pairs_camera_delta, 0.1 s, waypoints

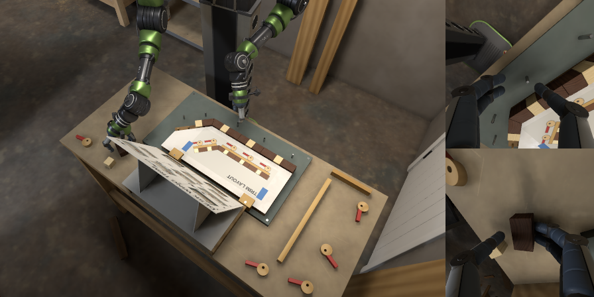R -427 -6 1261, -22 62 75, 84 -26 47, 49, tips 0 -34 145, 12 32 147, -12 32 147. L 69 -146 1283, 2 52 85, 15 84 -52, 48, tips 0 33 145, 12 -31 146, -12 -32 146. Base. Camera 1094, -1 -53 -85

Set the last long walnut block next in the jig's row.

R: position x=+0 y=+3 z=+6 rotation rx=+0.0 ry=+0.0 rz=+0.0 grip=-23 thumb thumb_x=+0 thumb_y=+12 thumb_z=+0 index index_x=+0 index_y=-12 index_z=+0 middle middle_x=+0 middle_y=-12 middle_z=+0 | L: position x=+0 y=+0 z=+0 rotation rx=-0.6 ry=-0.7 rz=-0.1 grip=+1 thumb thumb_x=+0 thumb_y=+0 thumb_z=+0 index index_x=+0 index_y=+0 index_z=+0 middle middle_x=+0 middle_y=+0 middle_z=+0 | base forward=+0 left=+0 turn_left=+0.0
